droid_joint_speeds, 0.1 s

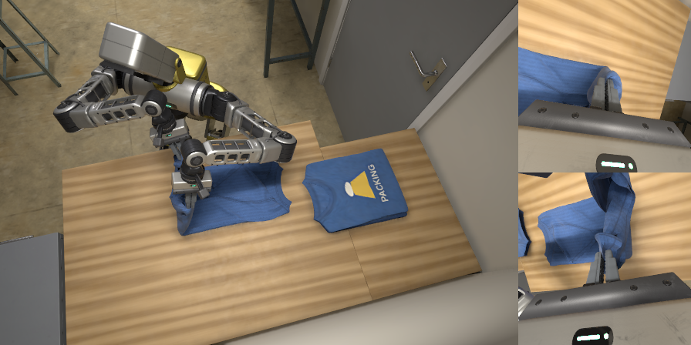R joints 115 -6 -67 95 -84 92 75, 292 160 217, 27 33 -90, 54 -83 -14, 6. L joints 125 59 -88 111 -82 96 84, 437 251 216, 45 -2 -89, 47 -85 25, 3. Torso joints 234. Base. Camera 663 524 1223, -36 -9 -93, -31 95 3

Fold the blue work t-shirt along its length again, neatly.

[0.01, -0.02, 0.00, -0.01, 0.00, 0.00, 0.00, 0.97, 0.00, 0.01, 0.00, 0.00, 0.00, 0.00, -0.01, 0.97, 0.000, 0.000, 0.000, 0.00]
